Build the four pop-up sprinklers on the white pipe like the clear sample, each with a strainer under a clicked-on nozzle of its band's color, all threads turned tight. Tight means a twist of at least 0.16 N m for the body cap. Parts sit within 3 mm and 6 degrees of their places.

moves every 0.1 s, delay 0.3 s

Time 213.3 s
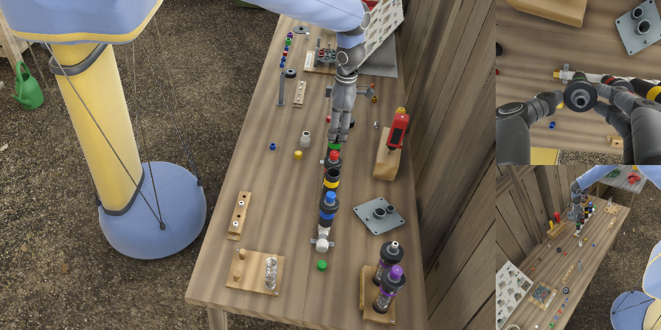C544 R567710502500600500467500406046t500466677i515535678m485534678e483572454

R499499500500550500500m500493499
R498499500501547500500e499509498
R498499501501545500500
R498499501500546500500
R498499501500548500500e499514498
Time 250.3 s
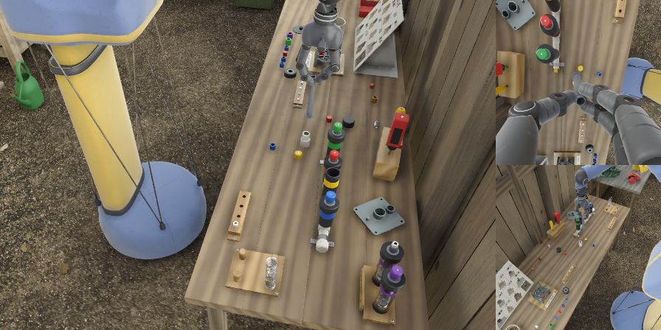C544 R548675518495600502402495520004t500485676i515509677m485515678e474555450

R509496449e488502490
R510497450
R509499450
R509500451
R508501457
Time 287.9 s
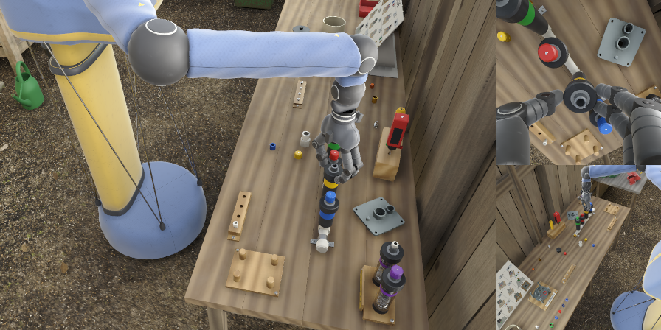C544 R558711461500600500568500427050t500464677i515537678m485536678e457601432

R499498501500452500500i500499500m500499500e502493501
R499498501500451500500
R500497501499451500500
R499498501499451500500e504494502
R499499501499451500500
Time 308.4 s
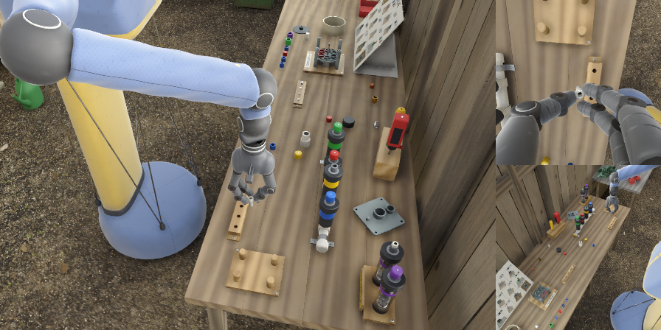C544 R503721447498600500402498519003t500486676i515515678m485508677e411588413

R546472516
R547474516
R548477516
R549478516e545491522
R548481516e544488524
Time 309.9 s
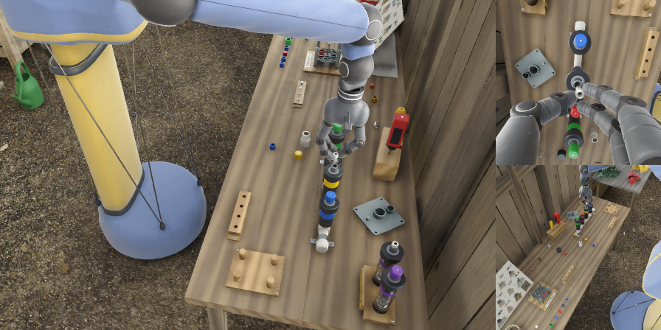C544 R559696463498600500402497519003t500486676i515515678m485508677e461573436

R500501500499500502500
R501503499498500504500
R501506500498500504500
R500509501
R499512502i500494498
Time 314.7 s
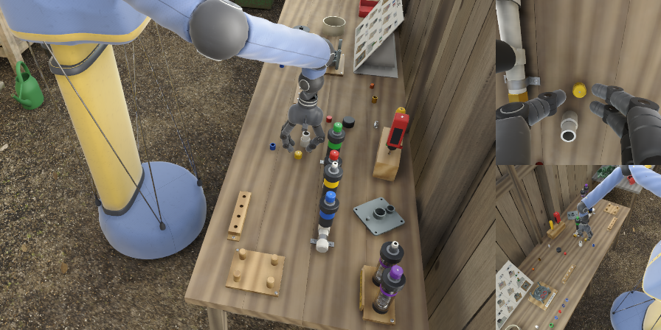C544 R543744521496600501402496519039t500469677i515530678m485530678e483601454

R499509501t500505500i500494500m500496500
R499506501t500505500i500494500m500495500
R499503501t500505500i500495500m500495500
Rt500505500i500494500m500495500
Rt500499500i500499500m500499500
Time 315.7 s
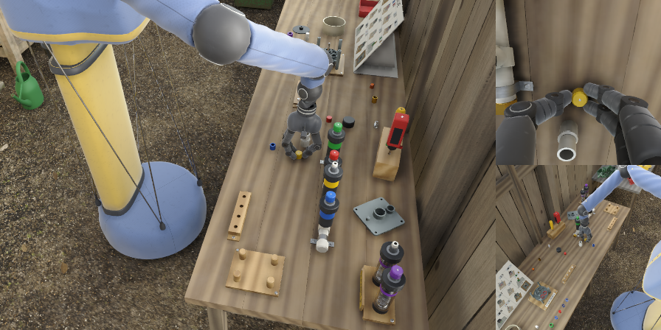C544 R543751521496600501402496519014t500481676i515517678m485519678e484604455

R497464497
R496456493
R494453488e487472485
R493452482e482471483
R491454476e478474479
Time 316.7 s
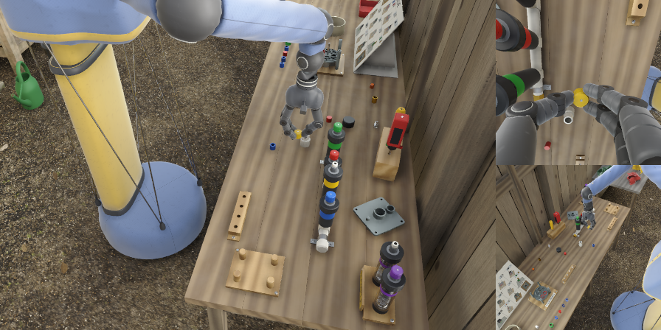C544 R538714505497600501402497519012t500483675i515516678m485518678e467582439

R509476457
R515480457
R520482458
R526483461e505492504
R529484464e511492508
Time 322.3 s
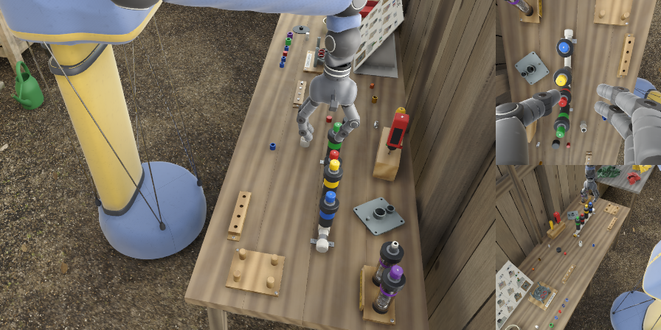C544 R543678463498600500402498520055t500460676i515538678m485538678e444561428

R473490507500500500500e479502491
R480493505
R487495504
hold
R498498502
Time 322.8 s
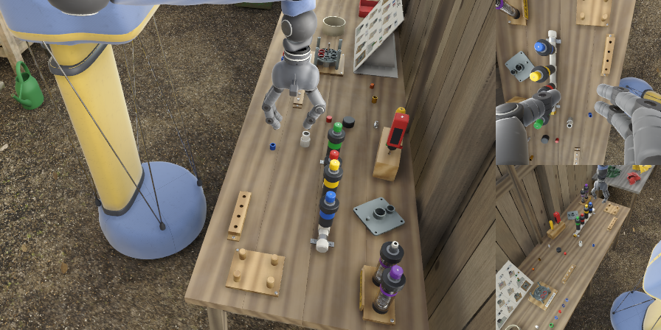C544 R525672467501600500402501519055t500460676i515538678m485538678e429561421

hold
hold
hold
hold
hold
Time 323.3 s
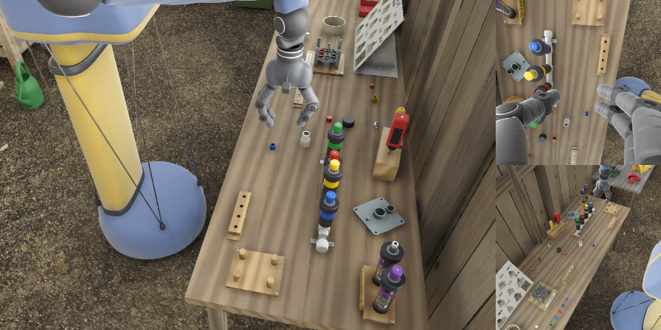C544 R523671468500600500402500520055t500460676i515538678m485538678e428562421

hold
hold
hold
hold
hold
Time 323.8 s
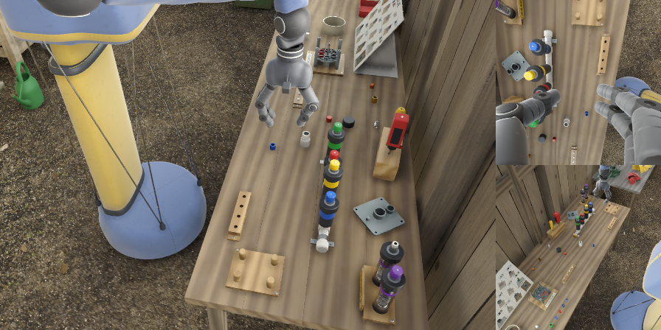C544 R523671468500600500402500520055t500460676i515538678m485538678e428562421

hold
hold
hold
hold
hold
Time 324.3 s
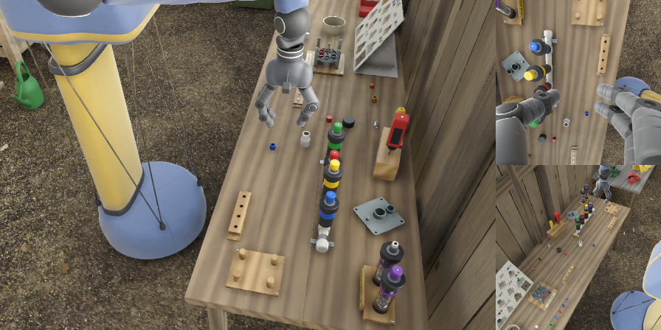C544 R523671468500600500402500520055t500460676i515538678m485538678e428562421

done
